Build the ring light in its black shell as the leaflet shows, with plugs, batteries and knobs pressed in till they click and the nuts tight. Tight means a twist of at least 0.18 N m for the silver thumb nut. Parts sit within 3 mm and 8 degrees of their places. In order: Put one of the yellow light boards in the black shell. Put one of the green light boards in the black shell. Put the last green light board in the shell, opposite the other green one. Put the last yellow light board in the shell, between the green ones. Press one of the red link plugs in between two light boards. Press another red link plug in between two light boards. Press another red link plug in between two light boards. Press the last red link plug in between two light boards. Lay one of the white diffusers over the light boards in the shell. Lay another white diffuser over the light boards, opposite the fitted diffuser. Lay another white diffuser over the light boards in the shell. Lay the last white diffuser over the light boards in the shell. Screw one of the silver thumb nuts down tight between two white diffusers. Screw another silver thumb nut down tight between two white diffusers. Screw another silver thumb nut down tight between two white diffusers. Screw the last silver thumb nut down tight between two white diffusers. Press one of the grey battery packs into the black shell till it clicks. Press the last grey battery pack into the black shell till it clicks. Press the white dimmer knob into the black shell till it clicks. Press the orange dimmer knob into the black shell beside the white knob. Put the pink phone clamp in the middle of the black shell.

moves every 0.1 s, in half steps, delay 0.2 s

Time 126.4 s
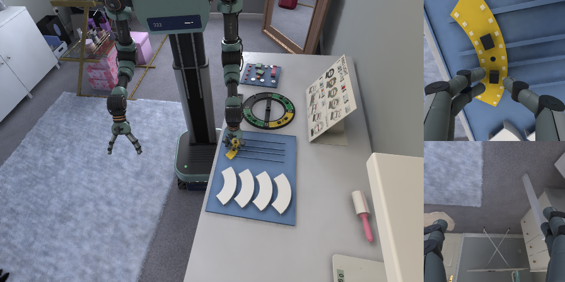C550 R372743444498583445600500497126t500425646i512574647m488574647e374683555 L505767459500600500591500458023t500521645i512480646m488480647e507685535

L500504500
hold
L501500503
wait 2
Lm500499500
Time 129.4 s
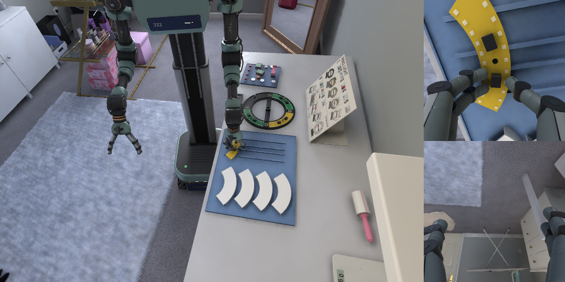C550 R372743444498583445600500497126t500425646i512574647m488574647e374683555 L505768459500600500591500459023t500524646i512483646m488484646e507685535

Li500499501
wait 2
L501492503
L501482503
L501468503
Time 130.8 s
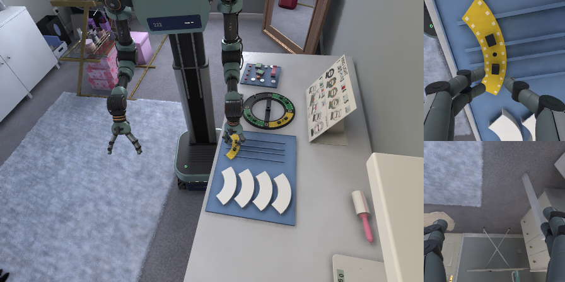C550 R372743444498583445600500497126t500425646i512574647m488574647e374683555 L505757459500600500591500459024t500521646i512480647m488481646e507685538

L504516502
L504528500
L503536499499502502500
L502536501
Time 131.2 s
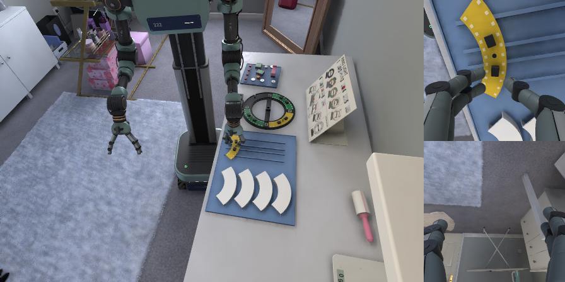C550 R372743444498583445600500497126t500425646i512574647m488574647e374683555 L505760459500600500591500459024t500521646i512480647m488481646e508685537

L501530503
L501520503
L501512503498500499500
hold
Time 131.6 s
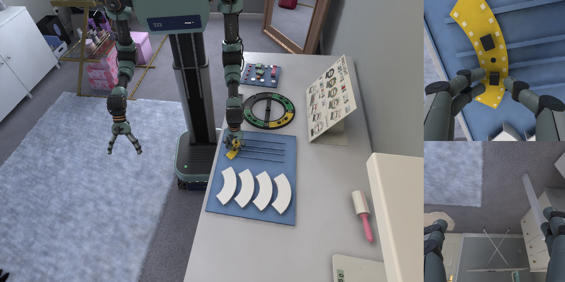C550 R372743444498583445600500497126t500425646i512574647m488574647e374683555 L505768459499600500591501458024t500521646i512480647m488481646e508685535

L500500500
hold
hold
Lt500495500i500505500m500503501
Lt500494500m500504501
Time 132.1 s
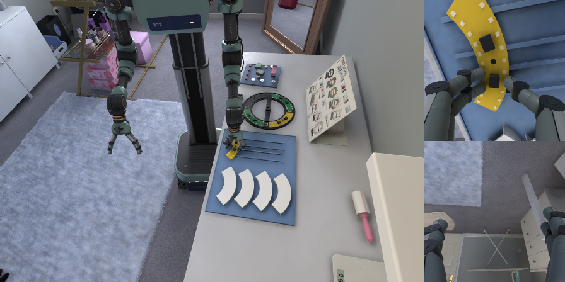C550 R372743444498583445600500497126t500425646i512574647m488574647e374683555 L505768459500600500591500458024t500521646i512480647m488481646e508685535

Li500506500m500504500
Lt500500499i500506500m500506500
Lt500501500i500506500m500506500
Li500506500m500505500
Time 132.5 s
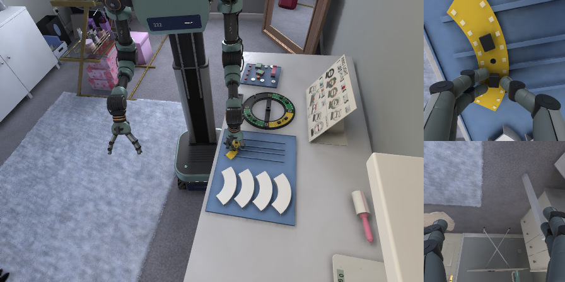C550 R372743444498583445600500497126t500425646i512574647m488574647e374683555 L505768459500600500591500458014t500516646i512485647m488484647e508685535

L501500503i500500499m500506500
Li500499500m500506500
Li500501500m500501500
Lt500495498i500505499m500503498
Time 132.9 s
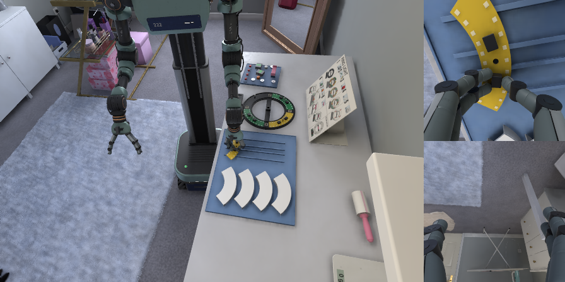C550 R372743444498583445600500497126t500425646i512574647m488574647e374683555 L505768459500600500591500458012t500518646i512489647m488490647e508685535

Lt500491496i500508497m500505497
Lt500492497i500506498
Lt500498500i500501500m500502500
Lt500502501i500498501m500499501
Lt500504501i500496501m500497501
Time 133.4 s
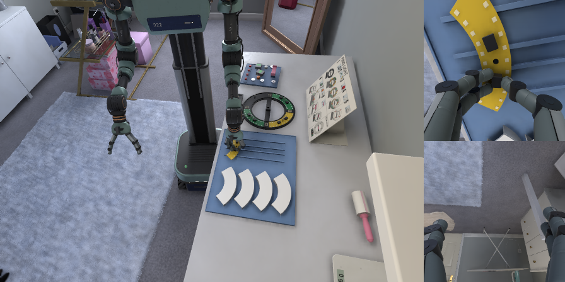C550 R372743444498583445600500497126t500425646i512574647m488574647e374683555 L505768459500600500591500458011t500518646i512490647m488490647e508685535

Lt500505500i500495500m500496500
L502500501t500505500i500494500m500495500
Lt500506500i500490500m500488500
Li500490500m500488500
Lt500499500i500491500m500489500
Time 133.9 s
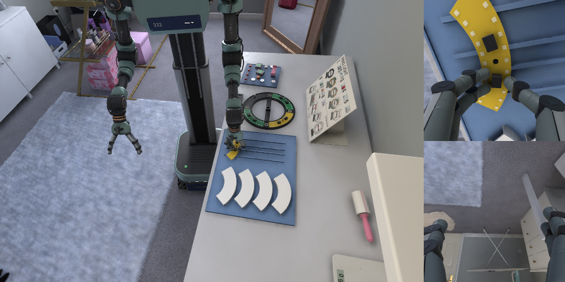C550 R372743444498583445600500497126t500425646i512574647m488574647e374683555 L506768459500600500591500458021t500524646i512484647m488486647e508685535

Lt500496500
hold
L500496500i500499500
L499490502i500501500m500500499
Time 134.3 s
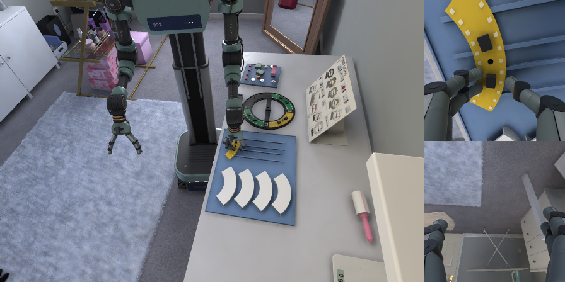C550 R372743444498583445600500497126t500425646i512574647m488574647e374683555 L505768459500600500591500458029t500522646i512476647m488476647e508685535

L499480502i500503500m500503500
L501466503i500504500m500504500
L502456501m500504500
L502456501
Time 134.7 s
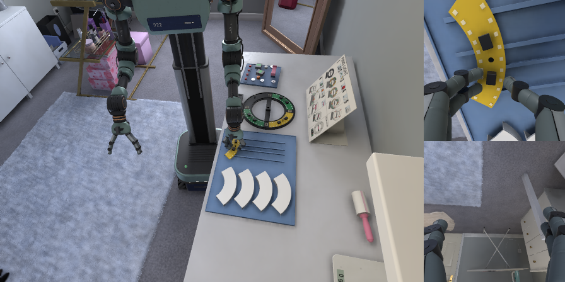C550 R372743444498583445600500497126t500425646i512574647m488574647e374683555 L505764459500600499591500458026t500521646i512478647m488477646e508685536

L499464502
L499480502m500501500
hold
hold
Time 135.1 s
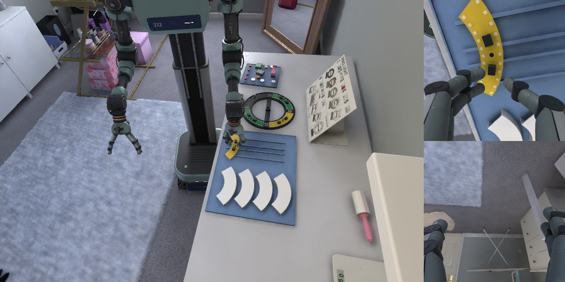C550 R372743444498583445600500497126t500425646i512574647m488574647e374683555 L505757459500600499591500458024t500521646i512480646m488480646e508685538

L499506502501504498500
L496516503501506498500
L494528503500506500500
L496536503
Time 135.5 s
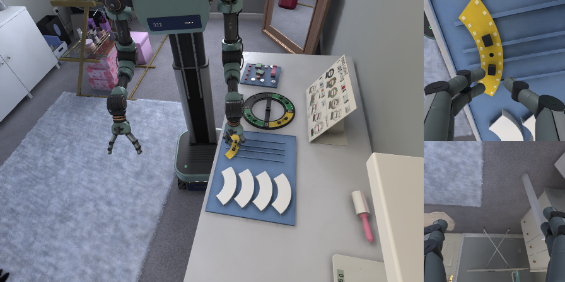C550 R372743444498583445600500497126t500425646i512574647m488574647e374683555 L505759459501600500590500456024t500521646i512480646m488480646e507685537

L498536504500502500500
L499530502
L499520502
L502512501
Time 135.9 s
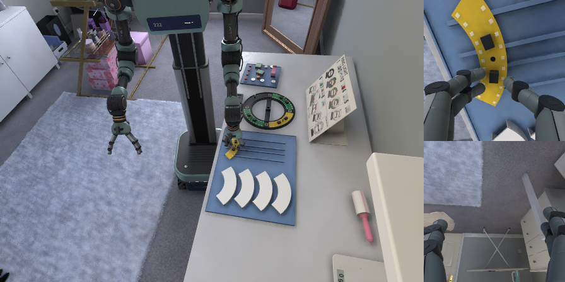C550 R372743444498583445600500497126t500425646i512574647m488574647e374683555 L504766459500600500589500454024t500521646i512480646m488480646e507685536

L501504503
hold
hold
hold
Lt500495499i500504500m500503500
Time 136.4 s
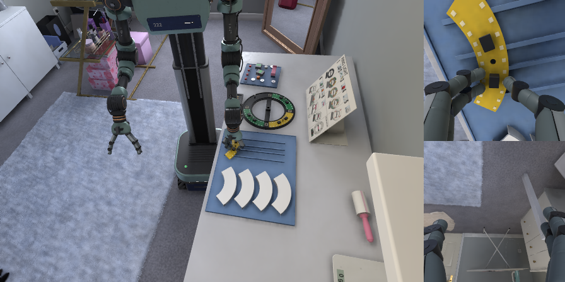C550 R372743444498583445600500497126t500425646i512574647m488574647e374683555 L504768459500600500589500454024t500521646i512480646m488480646e507685535

Lt500494499i500505500m500504500
Lt500494500i500505500m500504500
Lt500495500i500505500m500504500
Lt500496500i500505500m500504500
Lt500495500i500505500m500504500
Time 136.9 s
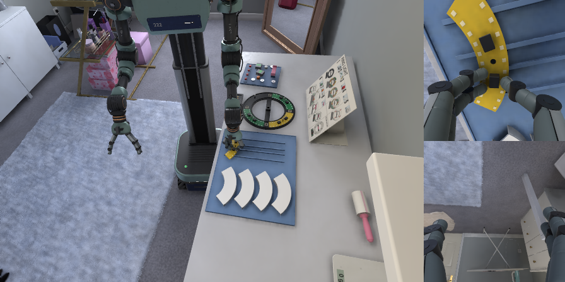C550 R372743444498583445600500497126t500425646i512574647m488574647e374683555 L504768459500600500589500454015t500516645i512484647m488483646e507685535

Lt500501500i500500499m500505500
Lt500497499i500503499m500501500
Lt500493497i500506498m500504498
Lt500489495i500508497m500505497
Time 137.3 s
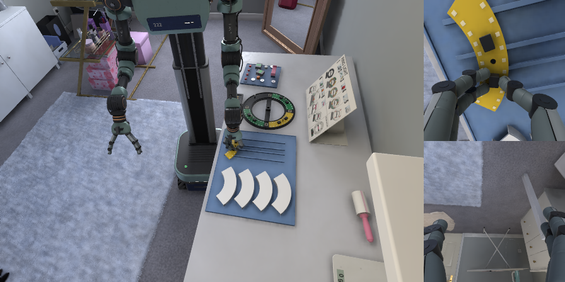C550 R372743444498583445600500497126t500425646i512574647m488574647e374683555 L504768459500600500589500454011t500515646i512486647m488487647e507685535

Lm500506497
Lt500490496i500508497m500507498
hold
hold
L500492500
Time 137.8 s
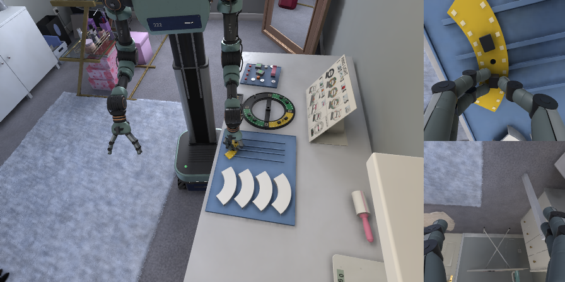C550 R372743444498583445600500497126t500425646i512574647m488574647e374683555 L504768459500600500589500454009t500513645i512487646m488487646e507685535

L502480501
L501462503500496500500
L502448508500486500500
L505454521500458500500
L509470534500430500500
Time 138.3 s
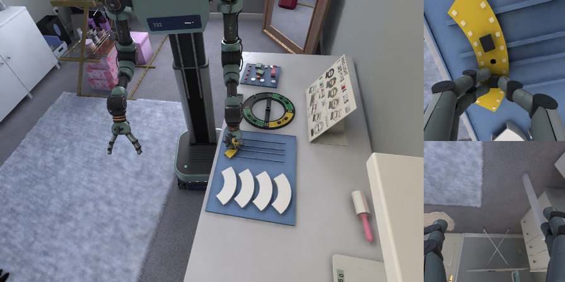C550 R372743444498583445600500497126t500425646i512574647m488574647e374683555 L505763459500600500590500456009t500513645i512487646m488487647e507685537

L511484542500412500500
L513494543500406500500
L511500542500404500500
L511500542500406500500
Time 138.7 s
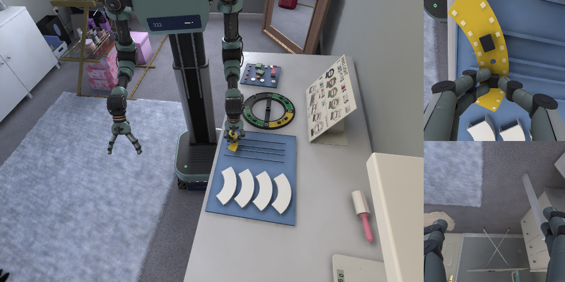C550 R372743444498583445600500497126t500425646i512574647m488574647e374683555 L506757467500600500600500509009t500513645i512487646m488487647e509685546

L511498538502416501500
L508498532499430502500
L506498523500448500500
L505498516500466500500
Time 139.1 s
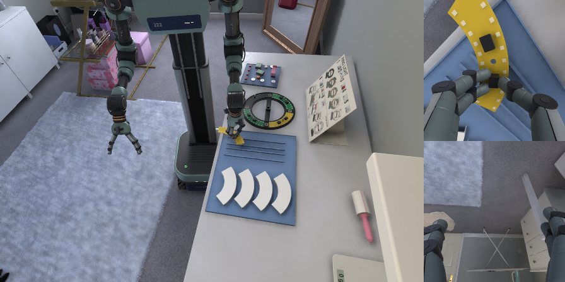C550 R372743444498583445600500497126t500425646i512574647m488574647e374683555 L509757475500600501574500567009t500513645i512487646m488487647e512684553

hold
L501500503500496500500
hold
L499498502
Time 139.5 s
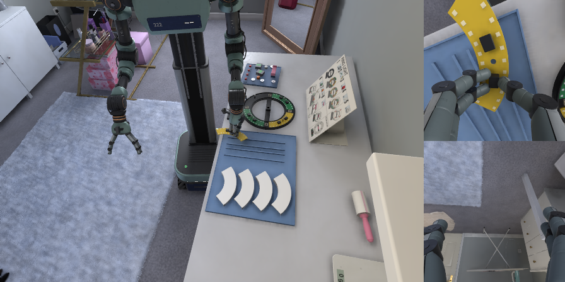C550 R372743444498583445600500497126t500425646i512574647m488574647e374683555 L509757477500600500558500581009t500513645i512487646m488487647e513683555

hold
B500500505
B501500514
B502500524
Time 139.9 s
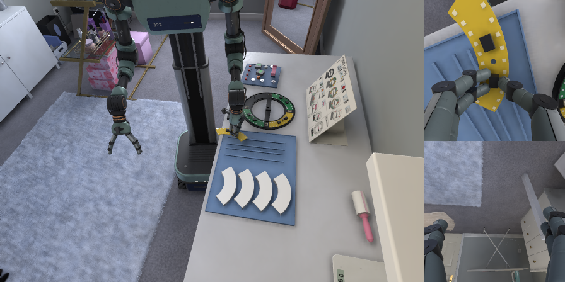C550 R372743444498583445600500497126t500425646i512574647m488574647e374683555 L509757477500600501558500581009t500513645i512487646m488487647e513684555

B503499533
B504499542
B505499551
B505500559
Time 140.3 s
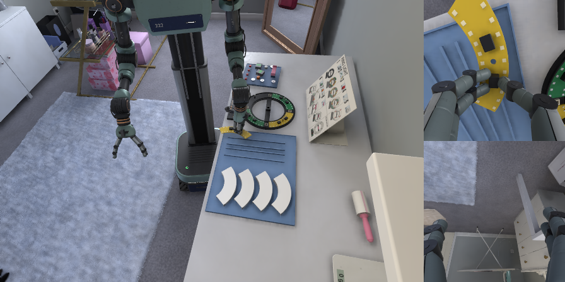C550 R383743436504583445600500507126t500425646i512574647m488574647e375683546 L517757483500600501550500587009t500513645i512487646m488487647e512684560

B506500565
B506500570
B506498575
B506497578
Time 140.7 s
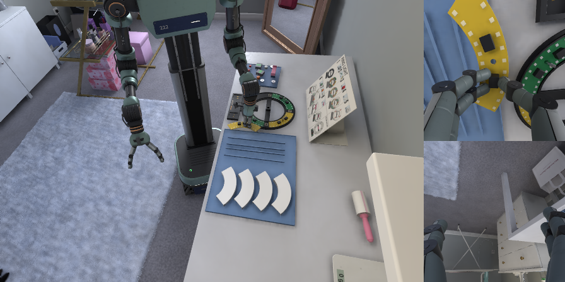C550 R409743423514583447597500526126t500425646i512574647m488574647e379683530 L531757494500600501532500595009t500513645i512487646m488487647e511683570

Lm500508497 B506497580
B505497580
B505498581
B505498578
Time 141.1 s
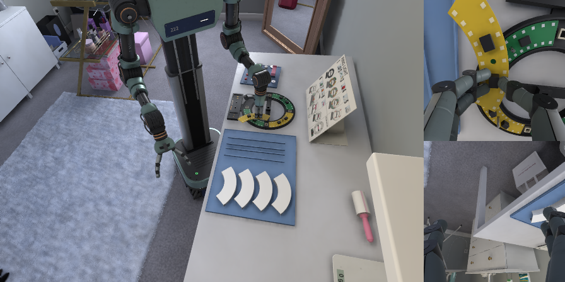C550 R443743414526583452588500548126t500425646i512574647m488574647e386683511 L544757513499600500509500600009t500513645i512487646m488487646e505683582

B505499574
B506499571
B507500566
B507500560
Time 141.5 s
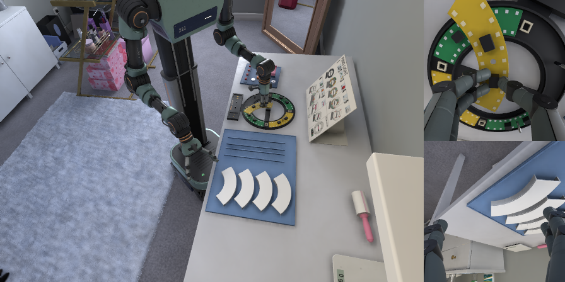C550 R470743414536583458576500565126t500425646i512574647m488574647e395683499 L549757531500600500488500599009t500513645i512487646m488487646e499683590

B506501553
B506501545
B505501536
B504500526
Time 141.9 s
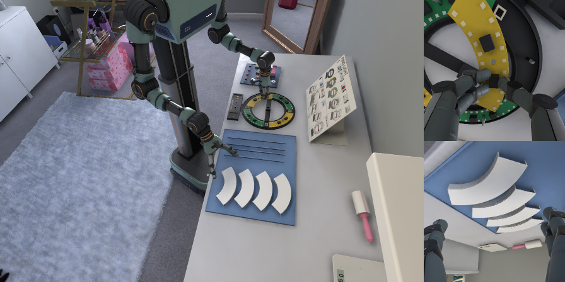C550 R495743417542583465564500577126t500425646i512574647m488574647e407683488 L552757547500600500471499596009t500513645i512487646m488487646e494683596

B502500517
hold
hold
hold
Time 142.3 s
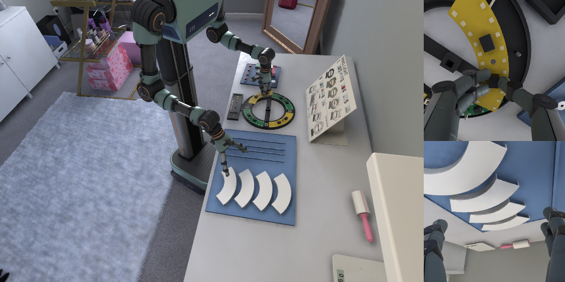C550 R505743420545583468558500581126t500425646i512574647m488574647e414683484 L553757553499600500465500594009t500513645i512487646m488487646e490683599

hold
hold
L495500509
L491502518
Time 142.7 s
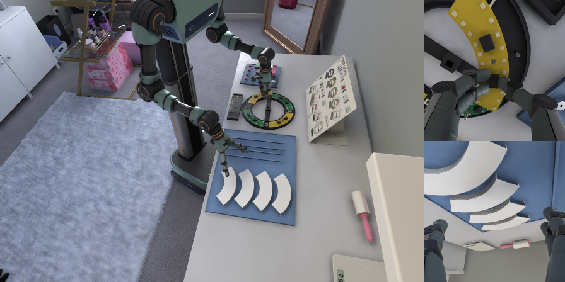C550 R505743420545583468558500581126t500425646i512574647m488574647e414683484 L553757553500600500465500594009t500513645i512487646m488487646e491684599

L485504528497500501500
L481508535
L482510533
L485512528498500499500
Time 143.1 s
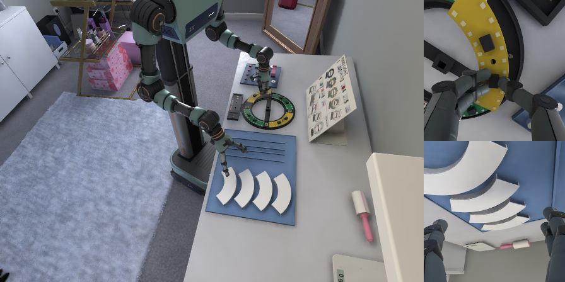C550 R505743420545583468558500581126t500425646i512574647m488574647e414683484 L551758557499600499465500594009t500513645i512487646m488487646e490683603

L490512519
L494510511
hold
hold
